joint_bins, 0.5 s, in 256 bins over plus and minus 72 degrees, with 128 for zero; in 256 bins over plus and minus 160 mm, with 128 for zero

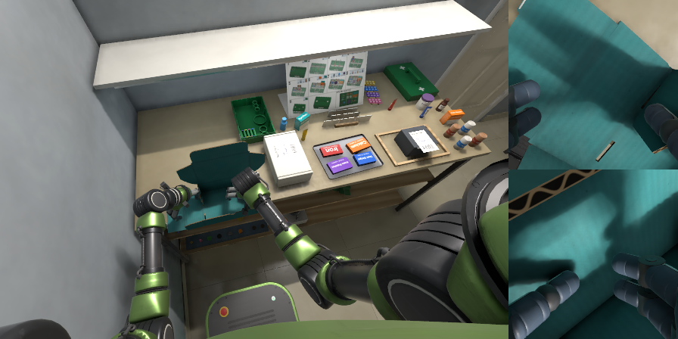R joints -22 3 87 -14 -87 -47, 514 -35 828, 35 43 -83, 19 84 51, 25, tips 0 -19 144, 12 22 146, -12 23 147. L joints -1 -4 97 36 -64 115, 508 155 849, 15 -1 -99, 56 -83 9, 80, tips 0 49 146, 12 -48 147, -12 -48 147. Torso joints 716. Base. Head -13 58. Camera 94 -15 1707, 51 -12 -85, -23 -97 0

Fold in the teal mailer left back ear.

128 128 128 128 128 128 106 128 126 128 128 128 128 128 128 128 118 127 127 126 138 102 162 128 127 127 128 128 128 128 128 128 128 128 128 128 128 128
